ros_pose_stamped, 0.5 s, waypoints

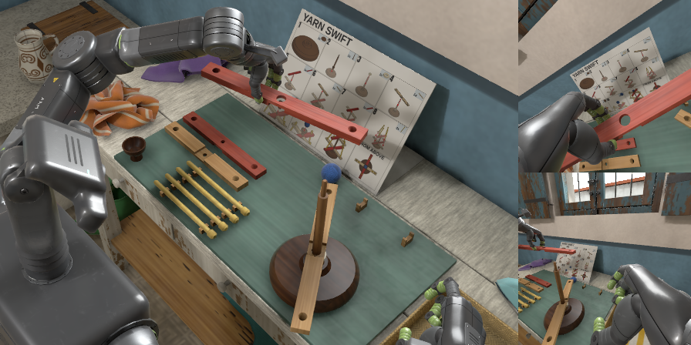R 385 -387 324, 13 70 -71, 94 14 31, 33, tips 15 13 110, 15 80 110, 7 43 74, -10 40 66, -21 39 60. L 584 137 321, 2 -3 -100, -97 -26 -1, 30, tips 15 -24 124, 24 -69 126, 7 -69 125, -10 -42 56, -22 -42 51. Base. Camera -108 -576 1119, 48 50 -72, 73 -69 0
right_pose: {position: {x: 0.3848, y: -0.3869, z: 0.3245}, orientation: {x: -0.560, y: -0.735, z: -0.342, w: 0.172}}
right_gripper: {position: 0.0334}
right_thumb: {thumb_x: 0.0153, thumb_y: 0.0134, thumb_z: 0.1095}
right_index: {index_x: 0.0152, index_y: 0.0802, index_z: 0.1103}
right_middle: {middle_x: 0.0066, middle_y: 0.0432, middle_z: 0.0741}
right_ring: {ring_x: -0.0098, ring_y: 0.0403, ring_z: 0.0661}
right_little: {little_x: -0.0214, little_y: 0.0393, little_z: 0.0599}
left_pose: {position: {x: 0.5837, y: 0.1371, z: 0.3206}, orientation: {x: 0.793, y: -0.609, z: 0.017, w: 0.006}}
left_gripper: {position: 0.0301}
left_thumb: {thumb_x: 0.0152, thumb_y: -0.0238, thumb_z: 0.1242}
left_index: {index_x: 0.0237, index_y: -0.0689, index_z: 0.1257}
left_middle: {middle_x: 0.0066, middle_y: -0.0691, middle_z: 0.1250}
left_ring: {ring_x: -0.0098, ring_y: -0.0423, ring_z: 0.0558}
left_little: {little_x: -0.0219, little_y: -0.0416, little_z: 0.0507}
base: {forward: 0.0000, left: 0.0000, turn_left: 0.000}

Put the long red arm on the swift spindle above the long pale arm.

right_pose: {position: {x: 0.3842, y: -0.3872, z: 0.3245}, orientation: {x: -0.560, y: -0.735, z: -0.342, w: 0.172}}
right_gripper: {position: 0.0343}
right_thumb: {thumb_x: 0.0147, thumb_y: 0.0126, thumb_z: 0.1099}
right_index: {index_x: 0.0159, index_y: 0.0806, index_z: 0.1107}
right_middle: {middle_x: 0.0066, middle_y: 0.0440, middle_z: 0.0734}
right_ring: {ring_x: -0.0097, ring_y: 0.0399, ring_z: 0.0655}
right_little: {little_x: -0.0212, little_y: 0.0394, little_z: 0.0600}
left_pose: {position: {x: 0.5080, y: -0.0126, z: 0.3435}, orientation: {x: 0.858, y: -0.513, z: 0.028, w: 0.015}}
left_gripper: {position: 0.0156}
left_thumb: {thumb_x: 0.0174, thumb_y: -0.0514, thumb_z: 0.1147}
left_index: {index_x: 0.0218, index_y: -0.0533, index_z: 0.1214}
left_middle: {middle_x: 0.0060, middle_y: -0.0555, middle_z: 0.1201}
left_ring: {ring_x: -0.0099, ring_y: -0.0419, ring_z: 0.0563}
left_little: {little_x: -0.0211, little_y: -0.0408, little_z: 0.0514}
base: {forward: -0.0001, left: -0.0001, turn_left: 0.000}
